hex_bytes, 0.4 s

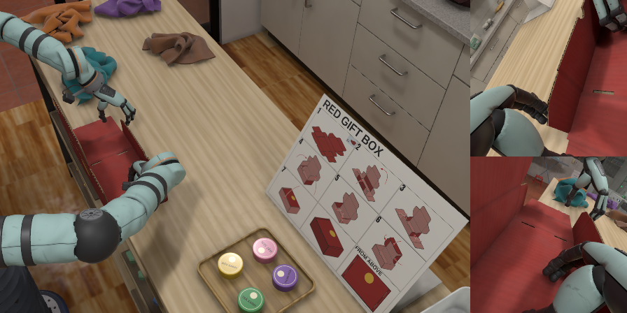R -251 1031 839, -35 94 -6, -28 -5 96, 48, tips 14 9 104, 18 69 106, 5 69 105. L -325 994 1050, -9 100 0, -100 -9 2, 50, tips 13 -9 104, 18 -71 105, 4 -73 105. Base. Camera 1897, 0 74 68, 100 0 0

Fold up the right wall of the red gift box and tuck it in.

8008008008008008006B18008008008008008008008008008A99588217F67B3B4657D80081D8018007ED800800800800800800800
